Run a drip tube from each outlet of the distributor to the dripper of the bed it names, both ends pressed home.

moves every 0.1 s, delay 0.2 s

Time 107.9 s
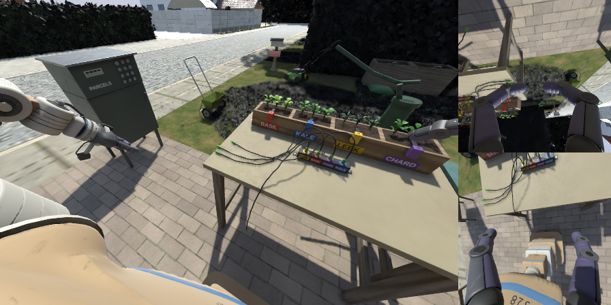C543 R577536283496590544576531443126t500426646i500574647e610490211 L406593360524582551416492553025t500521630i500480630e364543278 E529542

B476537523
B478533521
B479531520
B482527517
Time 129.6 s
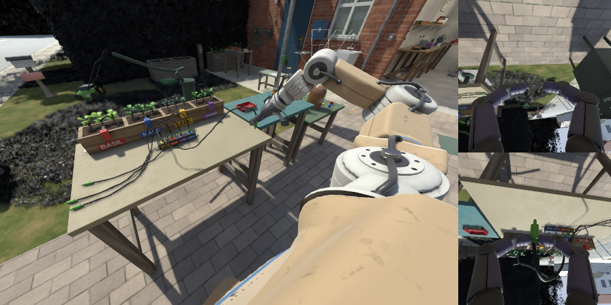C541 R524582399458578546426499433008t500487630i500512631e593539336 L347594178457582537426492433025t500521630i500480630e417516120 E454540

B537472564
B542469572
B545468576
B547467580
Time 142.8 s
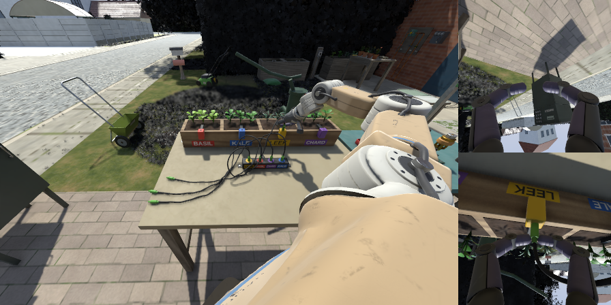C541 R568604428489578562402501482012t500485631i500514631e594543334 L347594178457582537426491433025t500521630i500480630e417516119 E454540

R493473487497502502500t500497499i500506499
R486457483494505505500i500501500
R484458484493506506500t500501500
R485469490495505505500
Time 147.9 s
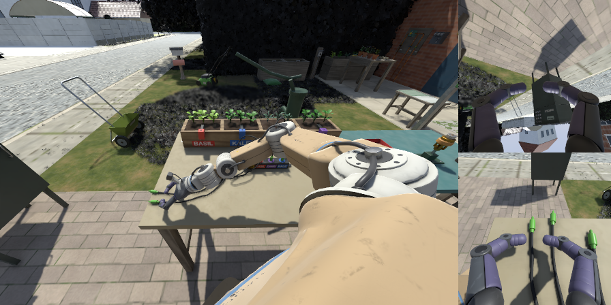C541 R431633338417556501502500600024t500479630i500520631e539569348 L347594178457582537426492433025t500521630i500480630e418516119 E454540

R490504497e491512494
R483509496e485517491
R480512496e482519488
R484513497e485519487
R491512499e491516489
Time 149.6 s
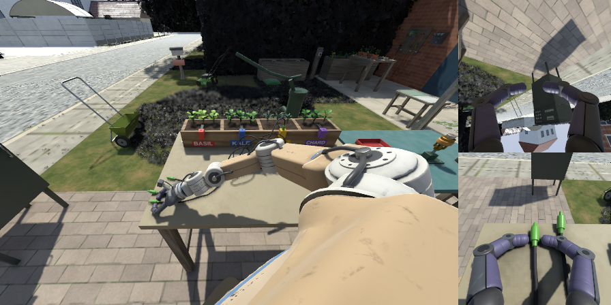C541 R421641337417556502502499600017t500484630i500517631e532580342 L347594178457582537426492433025t500521630i500480630e418516119 E454540

Rt500503500i500494499
Rt500501500i500499499
Rt500504497i500490495
Rt500510494i500482489
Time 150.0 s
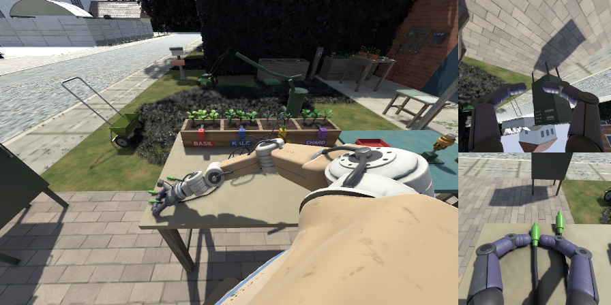C541 R421641337417556501502500600011t500487630i500514631e532580342 L347594178457582537426492433025t500521630i500480630e418516119 E454540

Rt500514491i500476484
R502499500t500514491
R502495500
R502489500t500514491i500477484
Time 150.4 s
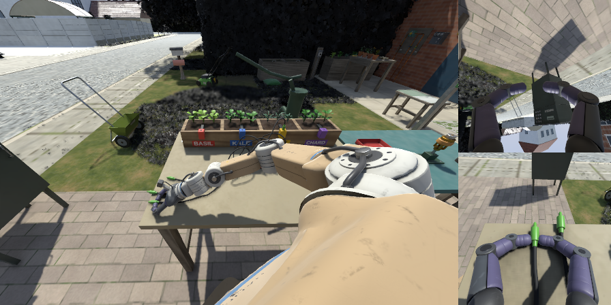C541 R421641337417556501501500600008t500488629i500513630e532580342 L347594178457582537426492433025t500521630i500480630e418516119 E454540

R501483500t500511493i500481488
R501480500t500508496i500486493
R502479500t500506497i500488494
R502484500
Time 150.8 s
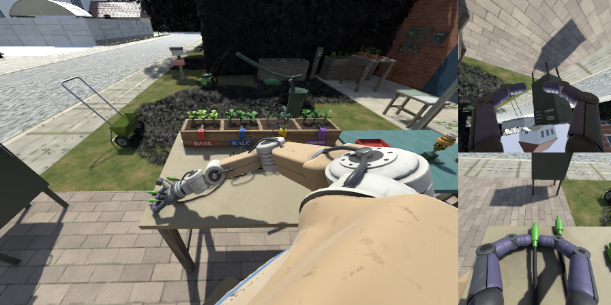C541 R421636336417556501502500600008t500488629i500513630e533578343 L347594178457582537426492433025t500521630i500480630e418516119 E454540

R501491500
hold
hold
hold
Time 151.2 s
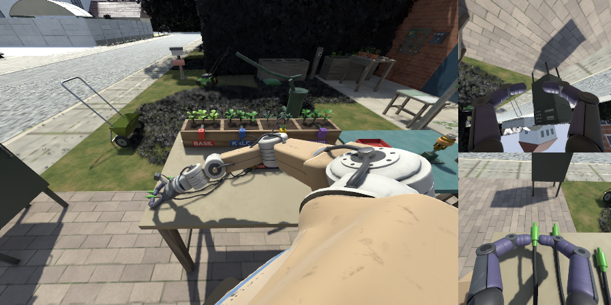C541 R421631337417556501502500600008t500487630i500512630e533576345 L347594178457582537426492433025t500521630i500480630e418516119 E454540

hold
hold
hold
R502491500t500508495i500486492
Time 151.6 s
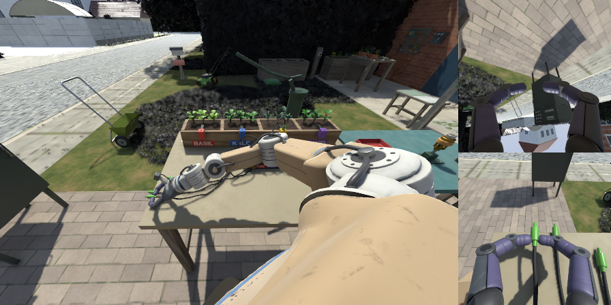C541 R421631337417556501502500600008t500487630i500512630e533576345 L347594178457582537426492433025t500521630i500480630e418516119 E454540

R503482502501499499500t500511493i500483489
R506469505506495497500i500482489e503484508
R508459509510490495500
R511455514515484493500t500512492i500480487
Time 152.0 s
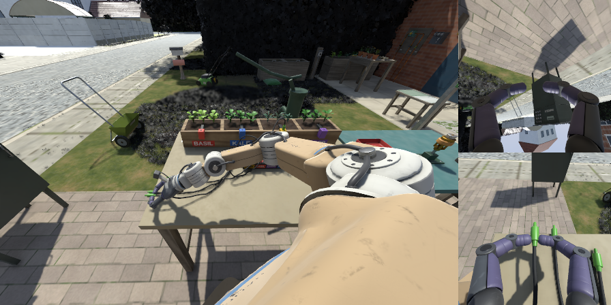C541 R422625338418557501499497600008t500488629i500512630e534573346 L347594177457582537426492433025t500521630i500480630e418516119 E454540

R513457519519480491500t500515491i500477484
R515459524521479489500t500517488i500474480
R517463527521479489500t500519486i500471477
R518465532522479489500t500521484i500468473
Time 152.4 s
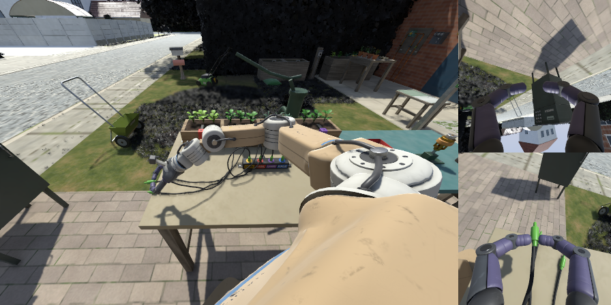C541 R426610343424565497477477594008t500488629i500513630e534557352 L347594177457582537426492433025t500521630i500480630e418516118 E454540

R518469534521479489500t500523482i500466470
R518474535521480489500i500466469
R518477537521480489500e490465499
R518480539521479489500e488466496
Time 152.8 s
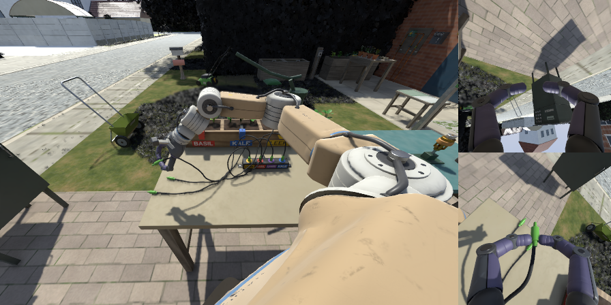C541 R433597357436576498446456572008t500488630i500513631e532542353 L347594177457582537426492433025t500521630i500480630e418516118 E454540

R518481540521479490500
R518485540521480490500
R518488541521480490500
R518490543522480489500
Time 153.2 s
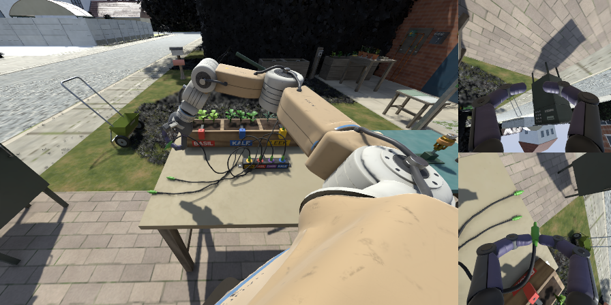C541 R441589373447585505422449537008t500488630i500513631e528530351 L347594177457582537426492433025t500521630i500480630e418516118 E454540

R517493542522480490500
R517495543522479490500
R516498543522480490500
R516500544523480489500
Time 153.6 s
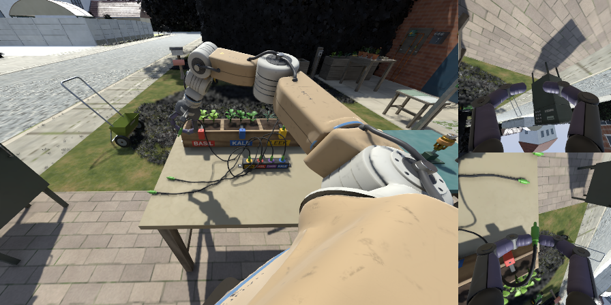C541 R448586391456588517410456498008t500488630i500513631e522524348 L347594177457582537426492433025t500521630i500480630e418516118 E454540

R515504542522480490500
R515509542522479490500
R515514541522480490500
R512520535518484492500
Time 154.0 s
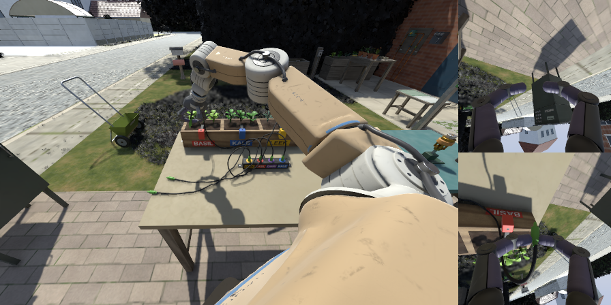C541 R454587410462587532412476459008t500488630i500513631e518526347 L347594177457582537426492433025t500521630i500480630e418516118 E454540

R509526529515487494500
R506523517509492496500
R504518508
R502510502t500521483i500467471
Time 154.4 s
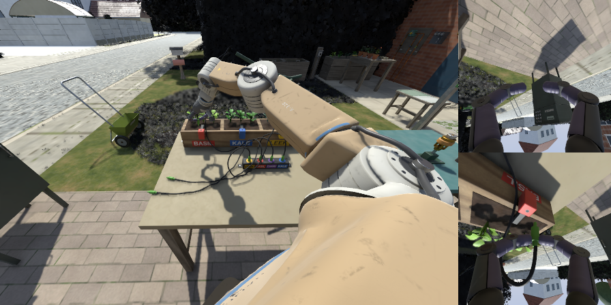C541 R458596424463582543422497438008t500488630i500513631e516533347 L347594177457582537426492433025t500521630i500480630e418516118 E454540

Rt500518486i500470476
Rt500515489i500474481
Rt500512492i500479486
Rt500511493i500481488
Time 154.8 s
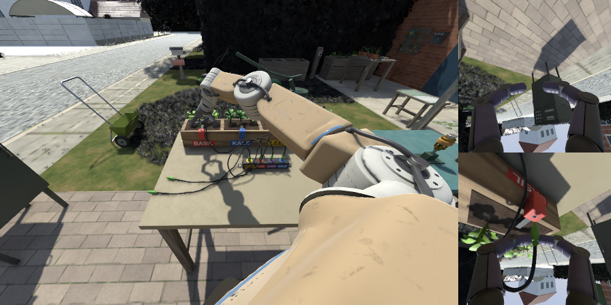C541 R458599426463582544423499437008t500488630i500513631e515536347 L347594177457582537426492433025t500521630i500480630e418516118 E454540

hold
R502499498
R502499497
hold
hold
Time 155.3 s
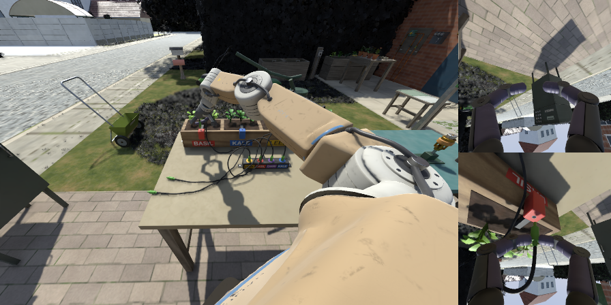C541 R458599425463582544423499437008t500488630i500513631e515535347 L347594177457582537426492433025t500521630i500480630e418516118 E454540

hold
R503502499
R504504500
R504504500499500501500
R502503500
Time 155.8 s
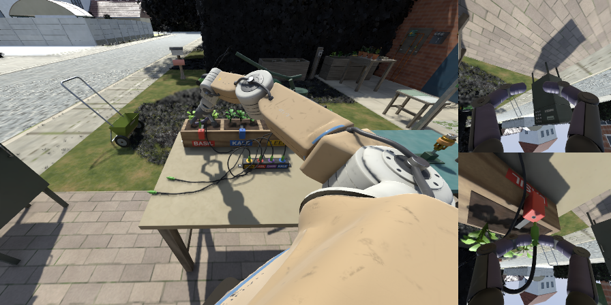C541 R458600425463582544423499437008t500488630i500513631e516536348 L347594177457582537426492433025t500521630i500480630e418516118 E454540

R502503499500500500500
R502503498
R502504498
R502504499
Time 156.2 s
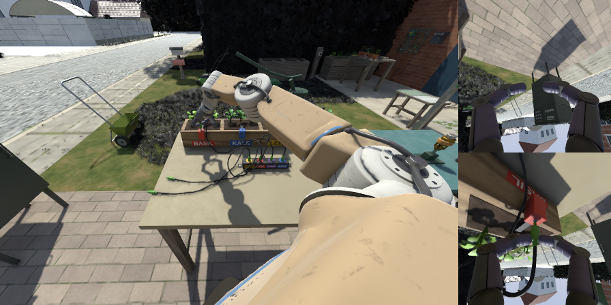C541 R459602426463582544423498437008t500488630i500513631e515537347 L347594177457582537426492433025t500521630i500480630e418516118 E454540

R502503499
Rt500513491i500477484
Rt500515489i500474481
Rt500518487i500472477
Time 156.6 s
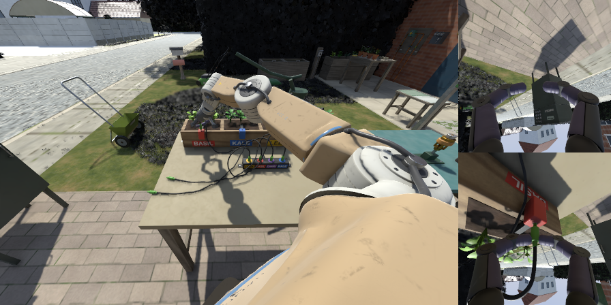C541 R459603426462582544423498437008t500488630i500513631e515538348 L347594177457582537426492433025t500521630i500480630e418516119 E454540

Rt500521484i500468472
R502503499t500522482i500466469
R503504499
R503506499
R503507499
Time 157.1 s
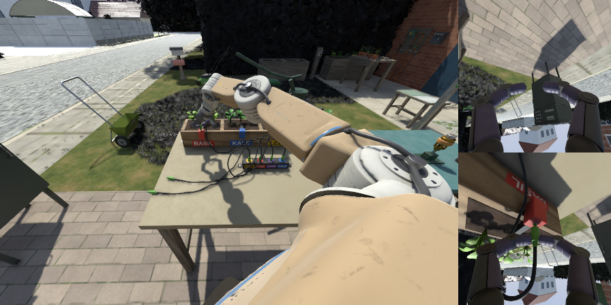C541 R459604426462582544423499437008t500488630i500513631e515539348 L347594177457582537426492433025t500521630i500480630e418516119 E454540

R503507499
R503508499
R503509499
hold
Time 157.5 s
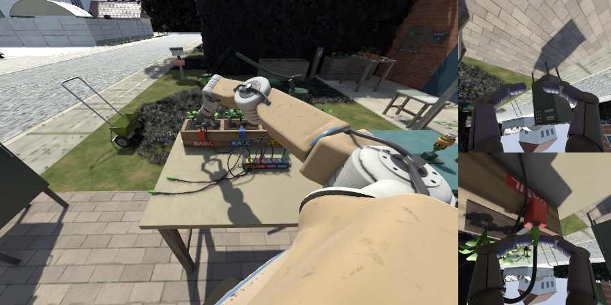C541 R459604426462581544423498437008t500488629i500513631e515539348 L347594178457582537426492433025t500521630i500480630e418516119 E454540

hold
R503510500
R503511500
R503512499
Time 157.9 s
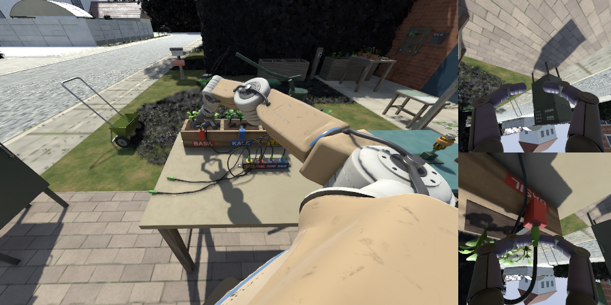C541 R459605427462581544423498437008t500489629i500513630e514540348 L347594178457582537426492433025t500521630i500480630e418516119 E454540

R503513500
R503514500
R503515500
R503510500
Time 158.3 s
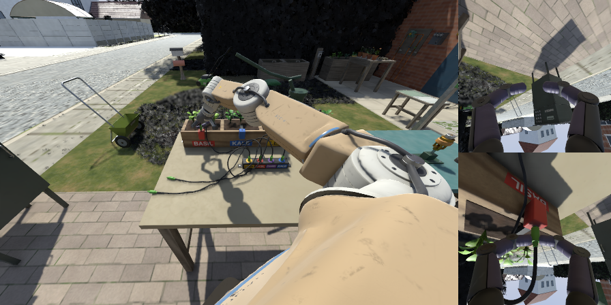C541 R459606427462582544423498437008t500489629i500513630e514541348 L347594178457582537426492433025t500521630i500480630e418516119 E454540

R503511500
hold
hold
R502507499
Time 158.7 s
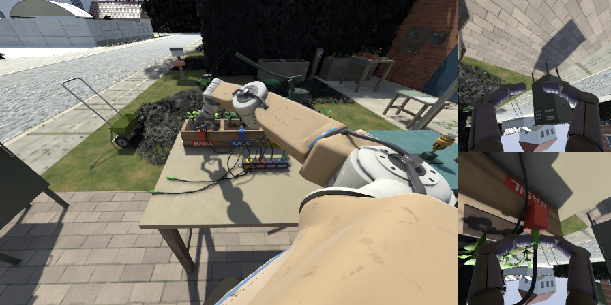C541 R459607427462581544423498437008t500489629i500514630e514542348 L347594178457582537426492433025t500521630i500480630e418516120 E454540

R502502499
R502500499
R501498499
R501497499
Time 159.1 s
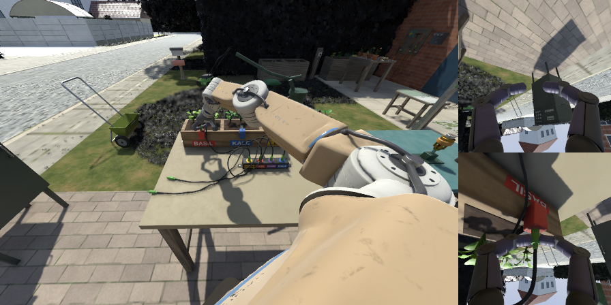C541 R459606426462582544423498437008t500489629i500513631e514541347 L347594178457582537426492433025t500521630i500480630e418516119 E454540

hold
hold
R502498499t500512492i500479487
Rt500500499i500499500
Rt500498500i500502500
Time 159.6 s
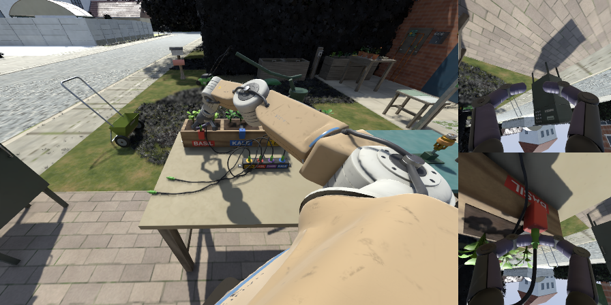C541 R459606426463582544423499437008t500489629i500513631e514540347 L347594177457582537426492433025t500521630i500480630e418516118 E454540

R502498499t500496500i500504500
R504492495t500491501i500508500
R507483490498502501500t500491501i500507500
R510467484493507504500t500495500i500504499
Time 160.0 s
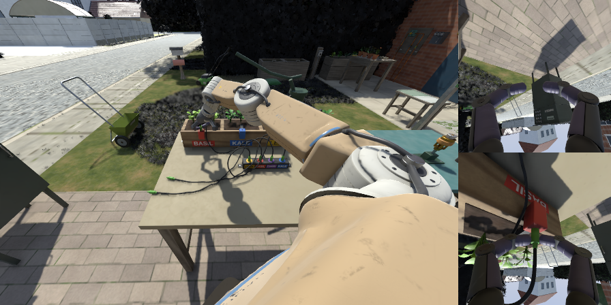C541 R459605425463582544423499437017t500484630i500517631e517538348 L347594177457582537426492433025t500521630i500480630e419516118 E454540

R510452480488512507500t500499500i500500499
R505443477482517509500t500501500
R500441475478521511500
R492442470476523512500e464474477
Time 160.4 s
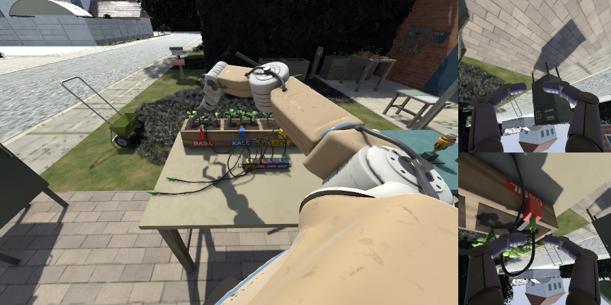C541 R462591419462584539416487447025t500479630i500521630e523526349 L347594177457582537426492433025t500521630i500480630e418516118 E454540

R486445465476524512500e463477476
R479454459476524512500e470482478
R476469455477523512500e484486485
R479487459481519510500e498493496
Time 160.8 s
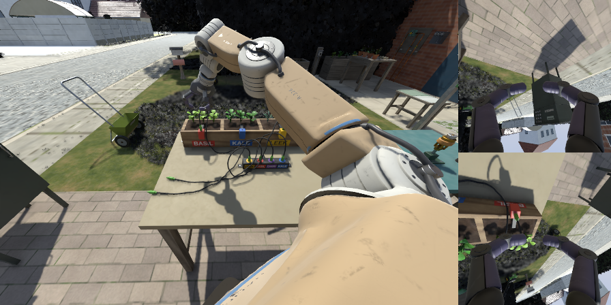C541 R457568407458587524409460486024t500479630i500520630e511516340 L347594177457582537426492433025t500521630i500480630e418516118 E454540

R485502466485514508500e514502509
R488508471487511506500e526510518
R488507471487512507500e531516521
R483519464483516509500
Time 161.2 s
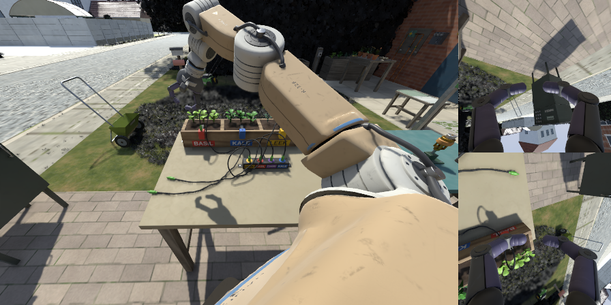C541 R447565391451586513417449523024t500479630i500520630e516516343 L347594178457582537426492433025t500521630i500480630e418516118 E454540

R479532458479520512500
R479542457477523513500
R482547460476523513500
R484551462476523514500
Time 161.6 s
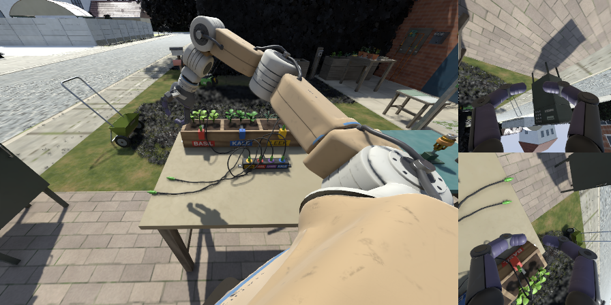C541 R440574377443582507432448552024t500479630i500520630e527533351 L347594177457582537426492433025t500521630i500480630e418516118 E454540

R486554465476523514500
R487557468476522513500
R487559469476522513500
R488561472476523513500e514555485
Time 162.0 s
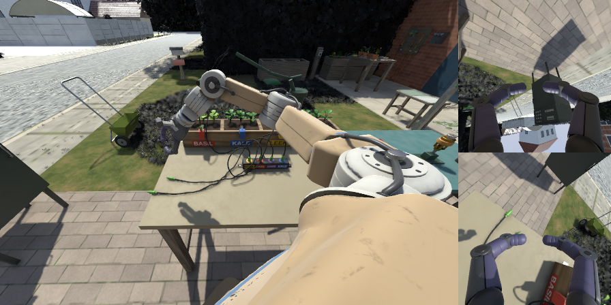C541 R433595362430571503465462585024t500479630i500520630e535557352 L347594177457582537426492433025t500521630i500480630e418516118 E454540

R490561474477523513500e512553480
R491556479482518511500e507547478
R491552482486514509500
R493538489492508505500
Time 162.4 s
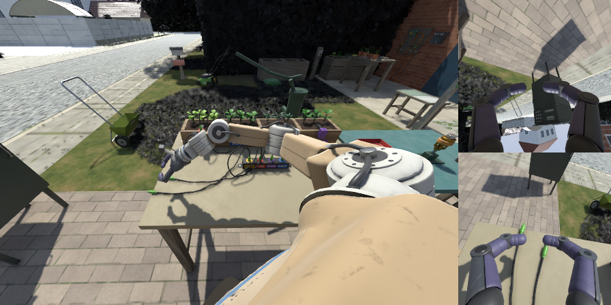C541 R428619352420560506499489599024t500479630i500520630e540577345 L347594177457582537426492433025t500521630i500480630e418516118 E454540

R496524494497504503500
R498512496499501501500
hold
hold
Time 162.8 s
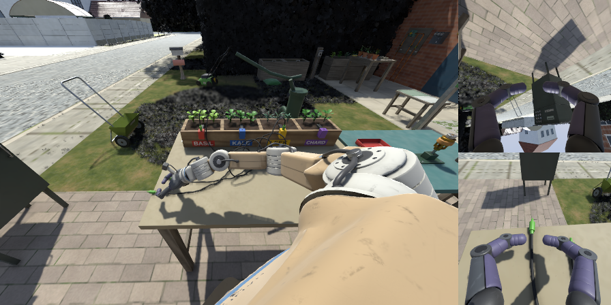C541 R425633348417556509511500599024t500479630i500520630e539585340 L347594177457582537426492433025t500521630i500480630e418516119 E454540

hold
R501499500
hold
R499500500
R494503500
R488508500
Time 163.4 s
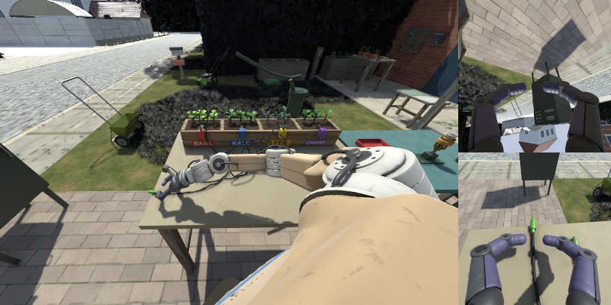C541 R424633348417556508510500599024t500479630i500520630e538586339 L347594178457582537426492433025t500521630i500480630e418516119 E454540

R484512500
R484513500500499500500
R489511500
R494509501
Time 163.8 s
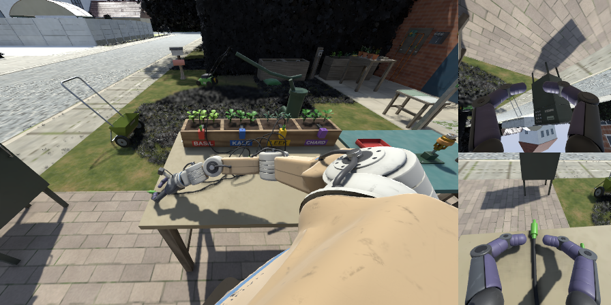C541 R417638348417556507509500600024t500479630i500520630e531587337 L347594178457582537426492433025t500521630i500480630e418516119 E454540

R498506500
R500503500
hold
hold
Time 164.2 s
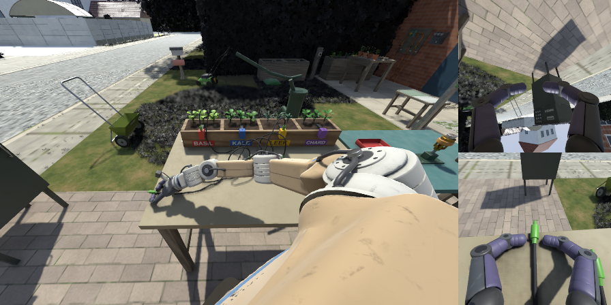C541 R415641349417556507509500600024t500480629i500520630e528588335 L347594178457582537426492433025t500521630i500480630e418516119 E454540

Rt500504501i500496501
hold
Ri500495501
Rt500503500i500495500
Rt500503500i500495500
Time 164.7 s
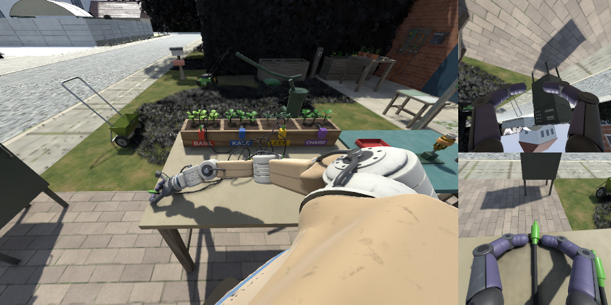C541 R415641349417556508509500600017t500483630i500517631e528588335 L347594178457582537426492433025t500521630i500480630e418516119 E454540

Rt500503500i500495500
Rt500503500i500495500
Rt500501499i500496498
Rt500506495i500488492
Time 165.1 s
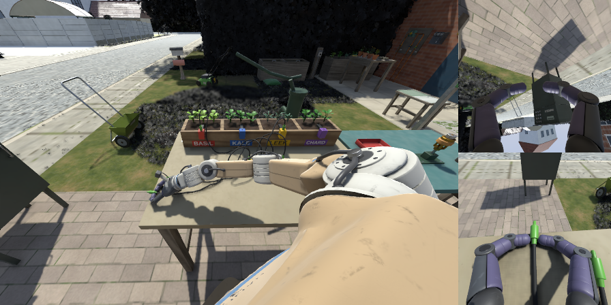C541 R415641349417556508509500600011t500485630i500513631e528588335 L347594178457582537426492433025t500521630i500480630e418516119 E454540

Rt500512492i500480486
R503500500t500514491i500479485
R503497500t500514492i500478486 L502498500
R502492501i500478485
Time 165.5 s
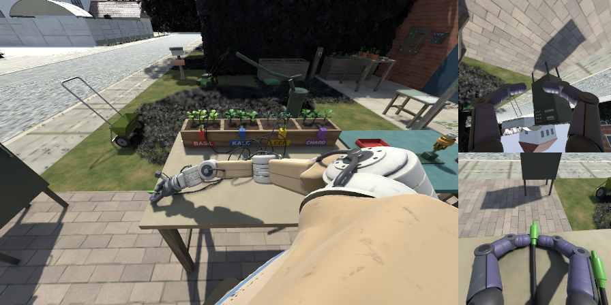C541 R415641348417556508509500600009t500486629i500511630e528588335 L347594178457582537426492433025t500521630i500480630e418516119 E454540

R501485500t500513493i500479487
R501481499t500510495i500484491
R502480500t500506497i500489494e502491507
R502481501
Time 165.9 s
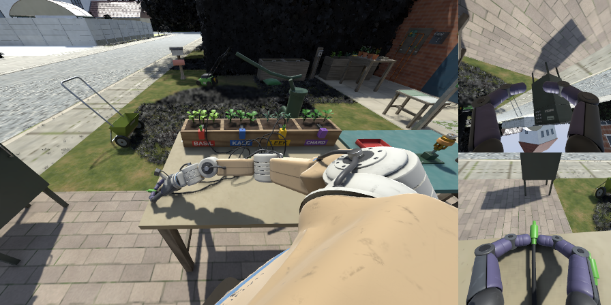C541 R416636348417556508509500600008t500486630i500511631e529587337 L347594178457582537426492433025t500521630i500480630e418516118 E454540

R501487500
R501494500
hold
hold
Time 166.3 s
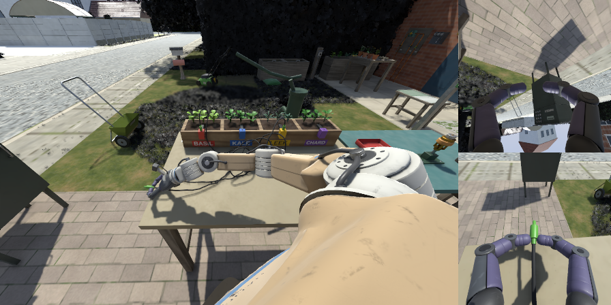C541 R416631348417556508509500600008t500486630i500511631e530584338 L347594178457582537426492433025t500521630i500480630e418516119 E454540

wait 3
R501499501
hold
hold
R501498500
hold
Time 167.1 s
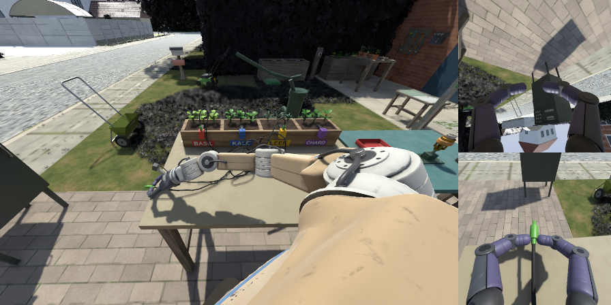C541 R416631349417556508509500600008t500486630i500511631e529584338 L347594178457582537426492433025t500521630i500480630e418516118 E454540

R503494500t500510494i500485490
R506488500t500511493i500483488
R513476501502500499500t500512493i500481488
R524462502506498497500
R535454505509497495500t500513492i500480486e524473520
R542452508512496493500t500516490i500476483e526466521
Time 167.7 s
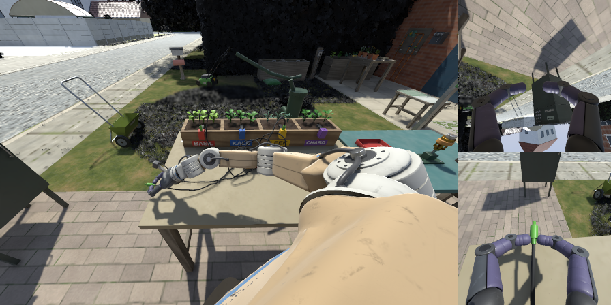C541 R421622349418557509508496600008t500486630i500511631e535581342 L347594177457582537426492433025t500521630i500480630e418516118 E454540

R548455509513496491500t500518488i500473480e527463519
R552457511514495490500t500520486i500471476
R555461513514495489500t500522483i500468471
R557465514513494489500t500523481i500466468
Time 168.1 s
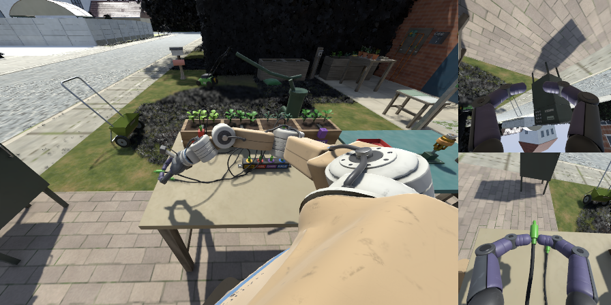C541 R437606352423562515503480598008t500487630i500511631e547567350 L347594177457582537426492433025t500521630i500480630e418516118 E454540

R558467515513494489500
R558471516512494488500
R560472518512494488500
R560475518512494488500e540470491
